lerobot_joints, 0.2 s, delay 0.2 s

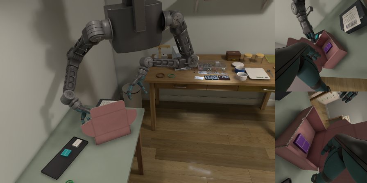R joints -52 27 27 112 92 -55 -132, 258 -407 117, 56 -7 -83, 14 99 1, 40, tips 15 9 124, 15 84 125, 6 43 74, -10 40 66. L joints 4 27 -81 133 -12 -69 -9, 180 -68 203, 42 5 -91, -8 100 2, 96, tips 15 12 123, 21 -106 124, 4 -106 125, -13 -107 122. Torso joints 604. Base. Camera 1186 -341 925, -80 22 -55, 31 95 -7
{"right_j1.pos": -51.7, "right_j2.pos": 26.6, "right_j3.pos": 27.5, "right_j4.pos": 112.2, "right_j5.pos": 92.3, "right_j6.pos": -54.5, "right_j7.pos": -131.8, "right_grip.pos": 41, "right_thumb_x.pos": 15.1, "right_thumb_y.pos": 9.0, "right_thumb_z.pos": 124.5, "right_index_x.pos": 15.3, "right_index_y.pos": 84.2, "right_index_z.pos": 125.5, "right_middle_x.pos": 6.2, "right_middle_y.pos": 43.1, "right_middle_z.pos": 73.7, "right_ring_x.pos": -10.2, "right_ring_y.pos": 40.2, "right_ring_z.pos": 65.8, "left_j1.pos": 4.0, "left_j2.pos": 27.4, "left_j3.pos": -80.9, "left_j4.pos": 133.5, "left_j5.pos": -11.6, "left_j6.pos": -68.8, "left_j7.pos": -9.0, "left_grip.pos": 100, "left_thumb_x.pos": 15.0, "left_thumb_y.pos": 12.0, "left_thumb_z.pos": 123.1, "left_index_x.pos": 21.1, "left_index_y.pos": -105.7, "left_index_z.pos": 124.2, "left_middle_x.pos": 4.0, "left_middle_y.pos": -106.2, "left_middle_z.pos": 125.3, "left_ring_x.pos": -12.5, "left_ring_y.pos": -106.9, "left_ring_z.pos": 121.6, "t1.pos": 603.7, "forward.pos": 0.0, "left.pos": 0.0, "turn_left.pos": 0.0}

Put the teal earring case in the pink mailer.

{"right_j1.pos": -46.1, "right_j2.pos": 29.1, "right_j3.pos": 32.5, "right_j4.pos": 101.1, "right_j5.pos": 96.0, "right_j6.pos": -54.5, "right_j7.pos": -129.0, "right_grip.pos": 41, "right_thumb_x.pos": 15.0, "right_thumb_y.pos": 8.8, "right_thumb_z.pos": 124.4, "right_index_x.pos": 15.3, "right_index_y.pos": 84.6, "right_index_z.pos": 125.4, "right_middle_x.pos": 6.2, "right_middle_y.pos": 43.2, "right_middle_z.pos": 73.5, "right_ring_x.pos": -10.2, "right_ring_y.pos": 40.2, "right_ring_z.pos": 65.9, "left_j1.pos": 4.0, "left_j2.pos": 27.4, "left_j3.pos": -80.9, "left_j4.pos": 133.4, "left_j5.pos": -11.6, "left_j6.pos": -68.8, "left_j7.pos": -9.0, "left_grip.pos": 100, "left_thumb_x.pos": 15.0, "left_thumb_y.pos": 12.0, "left_thumb_z.pos": 123.1, "left_index_x.pos": 21.1, "left_index_y.pos": -105.7, "left_index_z.pos": 124.2, "left_middle_x.pos": 4.0, "left_middle_y.pos": -106.2, "left_middle_z.pos": 125.3, "left_ring_x.pos": -12.5, "left_ring_y.pos": -106.9, "left_ring_z.pos": 121.6, "t1.pos": 604.0, "forward.pos": 0.0, "left.pos": 0.1, "turn_left.pos": 0.0}
